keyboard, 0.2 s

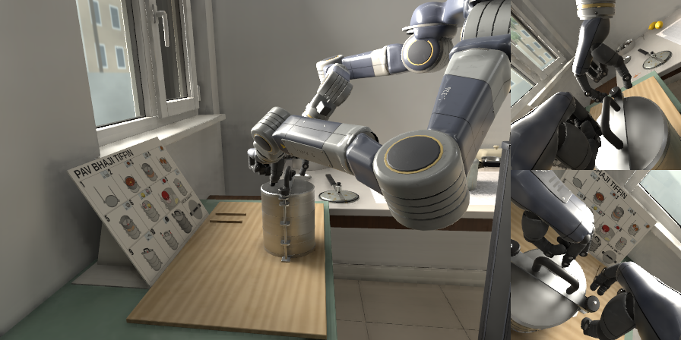R 83 241 909, 0 100 -1, -98 0 17, 44, tips 15 17 124, 24 76 125, 6 76 125, -10 40 66, -22 39 59. L 29 250 834, -4 94 35, 8 35 -93, 0, tips 21 -44 80, 17 -51 125, 6 -43 74, -10 -40 66, -22 -39 60. Base. Camera 429, -1 25 97, 100 5 0

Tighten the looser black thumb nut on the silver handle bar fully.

R> q1
